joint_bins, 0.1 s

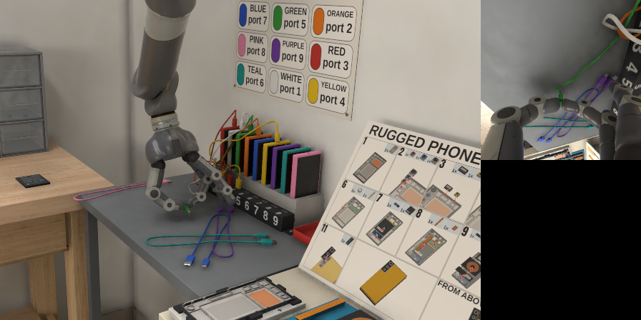R joints 41 77 50 99 107 -76 -66, 595 -106 30, 0 -32 -95, 82 -54 19, 2, tips 0 -14 158, 30 95 176, 0 11 160, -30 95 176. Torso joints 918. Base. Camera -263 -810 473, 80 53 -29, 56 -83 4

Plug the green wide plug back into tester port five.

126 128 127 124 137 127 136 0 128 128 128 128 128 128 128 128 128 128 128 128 128 128 128 128
